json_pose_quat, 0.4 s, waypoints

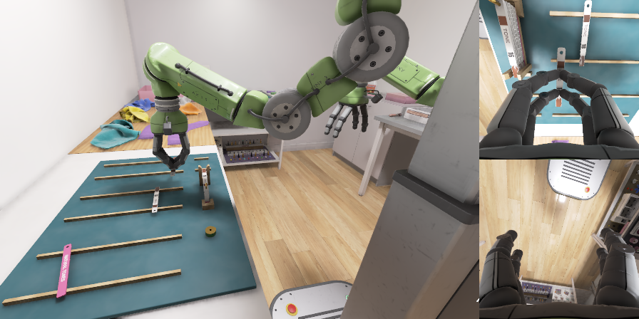R 332 -70 136, 0 0 -100, -28 96 0, 126, tips 18 -74 147, 18 74 147, -18 74 147, -18 -74 147. L 256 522 93, 1 1 -100, -2 100 1, 0, tips 18 6 145, 18 -6 145, -18 -7 146, -18 8 147. Base. Camera -317 451 370, 88 -18 -44, -19 -98 2
{"right": {"position": [0.332, -0.070, 0.136], "rotation": [0.002, 0.141, -0.990, 0.000], "gripper": 0.126, "thumb": [0.018, -0.074, 0.147], "index": [0.018, 0.074, 0.147], "middle": [-0.018, 0.074, 0.147], "ring": [-0.018, -0.074, 0.147]}, "left": {"position": [0.256, 0.522, 0.093], "rotation": [0.006, -0.009, 1.000, 0.007], "gripper": 0.000, "thumb": [0.018, 0.006, 0.145], "index": [0.018, -0.006, 0.145], "middle": [-0.018, -0.007, 0.146], "ring": [-0.018, 0.008, 0.147]}, "base": [0.000, 0.000, 0.000]}

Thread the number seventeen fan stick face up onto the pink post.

{"right": {"position": [0.332, -0.071, 0.136], "rotation": [0.001, 0.141, -0.990, -0.001]}, "left": {"position": [0.206, 0.448, 0.106], "rotation": [-0.001, -0.019, 1.000, -0.001], "thumb": [0.018, -0.002, 0.141], "index": [0.018, 0.010, 0.137], "middle": [-0.018, 0.009, 0.138], "ring": [-0.018, -0.010, 0.138]}, "base": [0.000, 0.000, -0.001]}
